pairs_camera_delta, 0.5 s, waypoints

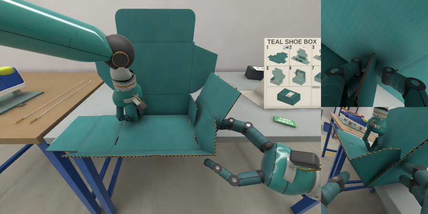R 139 89 289, -81 -23 54, 47 -81 34, 84, tips 0 -51 146, 12 52 147, -12 49 147. L -101 39 437, -3 68 74, -77 46 -45, 0, tips 0 7 143, 12 -8 144, -12 -6 145. Base. Head 0 32. Camera 1060, 0 -85 -52

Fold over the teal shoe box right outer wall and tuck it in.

R: position x=-21 y=-37 z=+7 rotation rx=+15.2 ry=+2.8 rz=-6.1 grip=-29 thumb thumb_x=+0 thumb_y=+15 thumb_z=-1 index index_x=+0 index_y=-14 index_z=+0 middle middle_x=+0 middle_y=-11 middle_z=+0 | L: position x=-1 y=+17 z=+7 rotation rx=-0.7 ry=+0.0 rz=+0.5 grip=+1 thumb thumb_x=+0 thumb_y=-11 thumb_z=-4 index index_x=+0 index_y=+10 index_z=-2 middle middle_x=+0 middle_y=+10 middle_z=-4 | base forward=+0 left=+0 turn_left=+0.0
